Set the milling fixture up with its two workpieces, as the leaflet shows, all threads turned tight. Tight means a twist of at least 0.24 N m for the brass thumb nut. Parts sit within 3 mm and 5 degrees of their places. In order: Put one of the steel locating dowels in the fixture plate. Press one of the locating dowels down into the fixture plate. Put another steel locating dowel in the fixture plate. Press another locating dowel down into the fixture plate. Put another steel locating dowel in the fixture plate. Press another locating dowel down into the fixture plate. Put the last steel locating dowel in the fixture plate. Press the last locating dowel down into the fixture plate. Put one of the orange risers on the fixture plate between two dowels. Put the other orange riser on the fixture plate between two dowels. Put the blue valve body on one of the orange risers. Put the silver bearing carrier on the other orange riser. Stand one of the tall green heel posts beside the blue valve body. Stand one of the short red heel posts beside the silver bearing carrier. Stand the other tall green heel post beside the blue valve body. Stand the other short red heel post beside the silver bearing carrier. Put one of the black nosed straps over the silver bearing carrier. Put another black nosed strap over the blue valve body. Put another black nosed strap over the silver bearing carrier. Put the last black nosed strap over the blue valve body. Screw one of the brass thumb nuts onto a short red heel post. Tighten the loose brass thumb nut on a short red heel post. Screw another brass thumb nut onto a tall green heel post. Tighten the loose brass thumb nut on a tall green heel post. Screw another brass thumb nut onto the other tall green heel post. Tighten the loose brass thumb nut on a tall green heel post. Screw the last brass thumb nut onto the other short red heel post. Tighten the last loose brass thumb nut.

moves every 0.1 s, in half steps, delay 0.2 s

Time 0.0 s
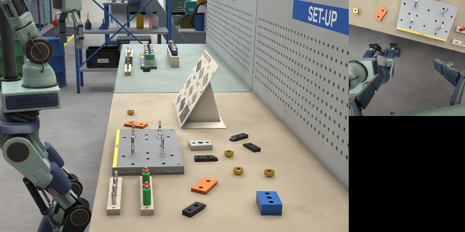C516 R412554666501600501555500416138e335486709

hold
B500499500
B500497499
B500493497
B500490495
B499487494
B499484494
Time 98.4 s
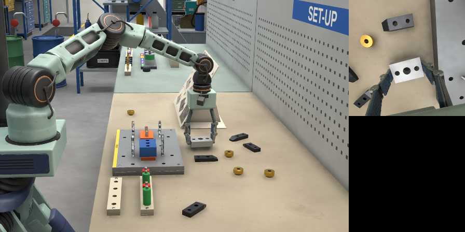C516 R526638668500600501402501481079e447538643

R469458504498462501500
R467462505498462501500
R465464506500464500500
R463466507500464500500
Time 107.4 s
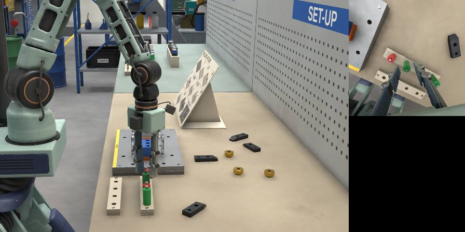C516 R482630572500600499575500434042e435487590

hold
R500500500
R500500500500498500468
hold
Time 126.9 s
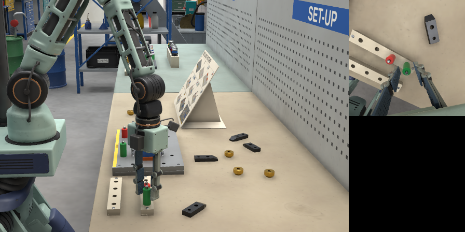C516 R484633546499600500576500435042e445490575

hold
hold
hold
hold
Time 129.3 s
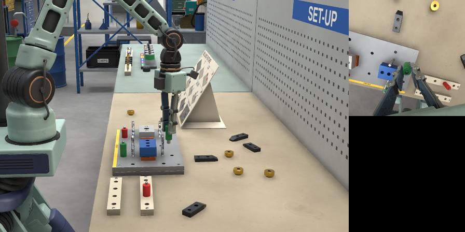C516 R498611620499600499557500418021e430488600

R506546526
R504556509
R501552502
R499532498
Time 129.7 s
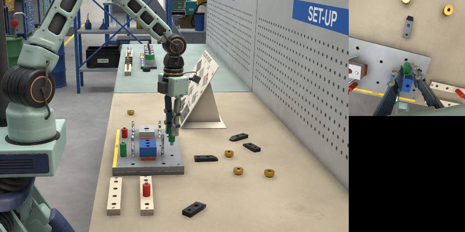C516 R500619630499600500556500417021e434494609

hold
hold
hold
hold
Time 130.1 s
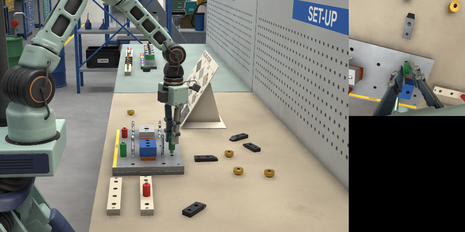C516 R500625630499600500556500417021e438497611

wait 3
R500500500
R501506502
R502510504
R502510504
R501508502
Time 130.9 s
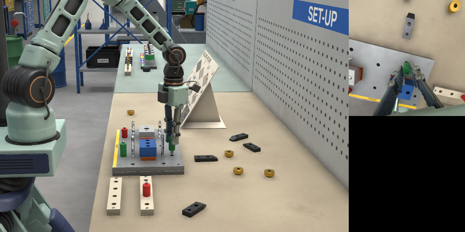C516 R501626630499600500556500417021e438497612

R498508501
R498508501
R500508500
R500508500
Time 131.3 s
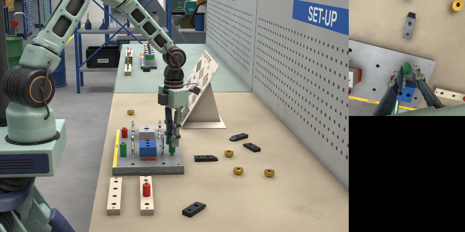C516 R501628630499600500556500417021e439498612

R500508500
R500508500
R500508500
R500508500
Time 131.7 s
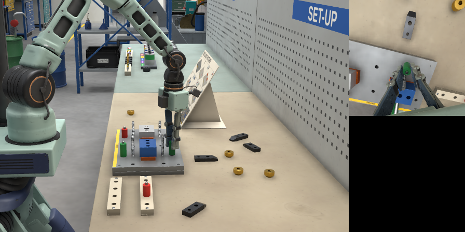C516 R501630630499600500556500417021e440499613

hold
hold
R500500500
hold
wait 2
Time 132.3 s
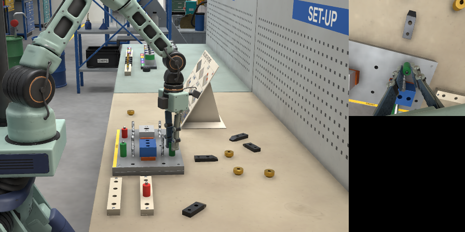C516 R501631630499600500556500417021e440499613

R500500500500500500517
hold
hold
hold
hold
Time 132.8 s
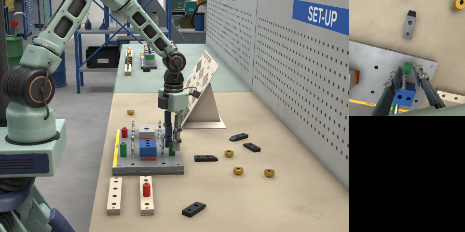C516 R501631630499600500556500417038e440499613

hold
R500478500
R500454500500500500504
R500434500
R500430496
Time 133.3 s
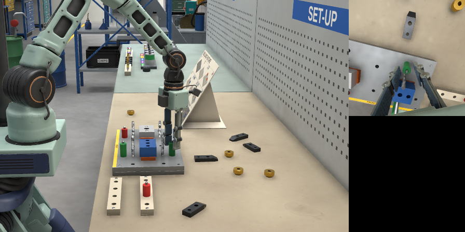C516 R501627630499600500556500417038e440498613

R496442482
R491460462
R486482438
R480496418
